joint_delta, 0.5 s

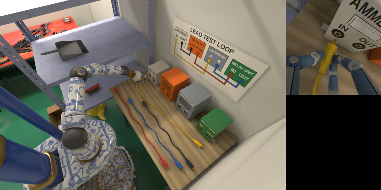R joints -69 67 -51 82 47 18 103, 653 337 860, 66 -1 -75, 0 -100 1, 10, tips 0 -29 145, 5 2 147, -4 2 147. Torso joints 529. Base. Camera 246 -379 1708, 29 54 -79, 85 -52 -5

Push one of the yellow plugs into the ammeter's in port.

R528533479430495542527532t500533482i459477454m540478454 B500500500
